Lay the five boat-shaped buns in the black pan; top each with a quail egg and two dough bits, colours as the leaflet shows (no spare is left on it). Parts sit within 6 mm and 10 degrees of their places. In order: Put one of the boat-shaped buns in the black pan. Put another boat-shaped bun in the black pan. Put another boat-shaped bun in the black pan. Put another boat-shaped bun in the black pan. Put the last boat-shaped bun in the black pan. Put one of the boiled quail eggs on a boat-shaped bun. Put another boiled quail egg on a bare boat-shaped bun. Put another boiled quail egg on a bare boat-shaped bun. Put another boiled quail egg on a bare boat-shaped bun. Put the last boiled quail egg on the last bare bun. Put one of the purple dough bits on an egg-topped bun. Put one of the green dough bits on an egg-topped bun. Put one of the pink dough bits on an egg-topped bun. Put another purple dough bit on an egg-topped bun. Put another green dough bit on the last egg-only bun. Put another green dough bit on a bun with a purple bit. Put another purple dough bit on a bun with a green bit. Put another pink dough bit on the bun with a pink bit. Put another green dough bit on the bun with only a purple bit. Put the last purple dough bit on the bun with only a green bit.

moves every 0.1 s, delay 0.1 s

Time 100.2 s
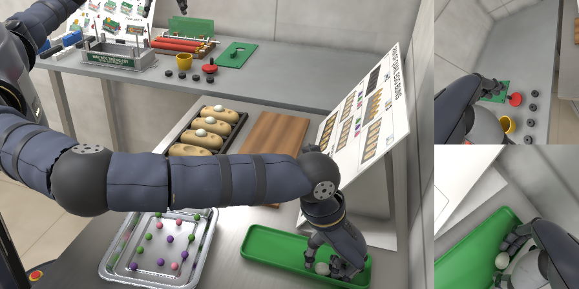C534 R548646369472596505596528492033t515523624i524570625m507571625r490540566l479539560e459584354 L462589559500600500404500471096t515512623i521394624m504394625r487393622l472396602e384583593

Rt500505500i500496500m500496500
Ri500494500
Rt500505500m500495500
Rt500505500i500495500m500495500
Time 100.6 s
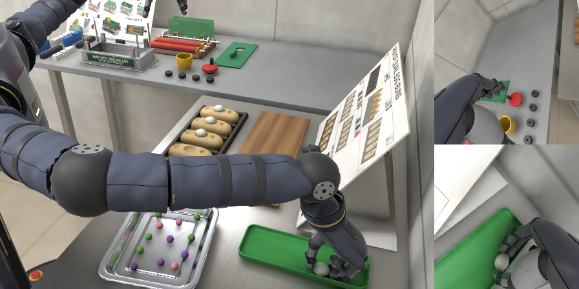C534 R548646368472596505596528492025t515527625i523566626m507567625r490540566l479539560e459585354 L462589559500600500404500471096t515512623i521394624m504394625r487393622l472396602e384583593

Rt500500499i500499500m500495500
Rt500502500i500498500m499500500
Rt501507498i500497499m500499499r500500499l500500499
Rt501507499m500500499r500500497l501500497
